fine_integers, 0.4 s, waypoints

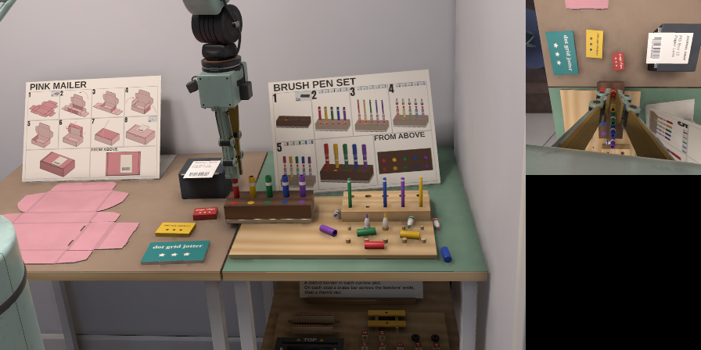R 748 -300 917, 0 0 -100, 99 -14 0, 14. Base. Camera -761 -641 1519, 91 16 -38, 14 -99 -9
74829,-30044,91682,23687,20604,-55,1350,0,0,0

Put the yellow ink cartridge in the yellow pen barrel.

74734,-30736,93436,23679,20602,-50,1752,-40,-4,-4
